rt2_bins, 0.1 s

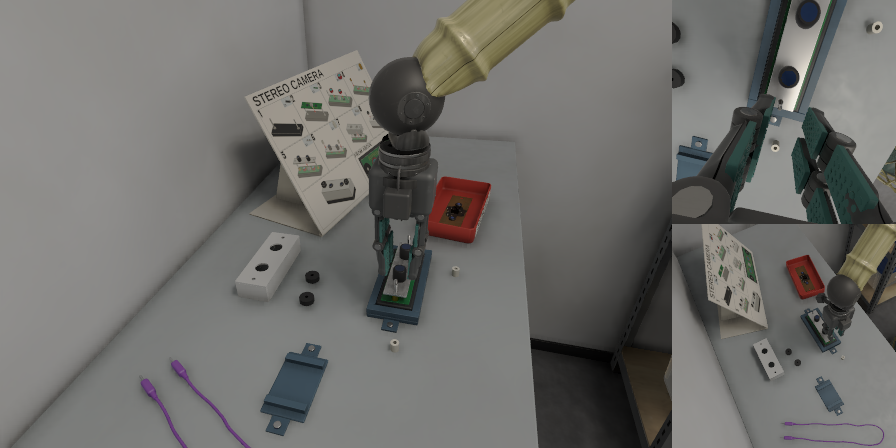R 771 -57 111, 0 0 -100, -99 -16 0, 28. Camera 610 433 498, 40 -74 -54, -89 -45 -5

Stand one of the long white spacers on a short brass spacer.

0 124 143 124 129 128 128 191
